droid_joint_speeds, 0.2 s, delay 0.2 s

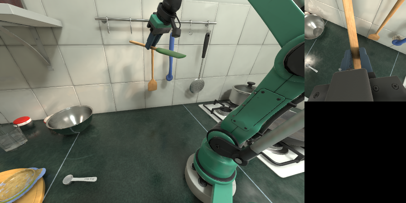R joints 19 -14 45 1 48 -10, 297 -101 409, 64 -21 -74, -20 -97 10, 15. Camera 50 264 414, 48 -73 -48, -83 -55 0

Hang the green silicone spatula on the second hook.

[0.02, 0.06, -0.05, -0.01, -0.10, 0.07, 1.00]
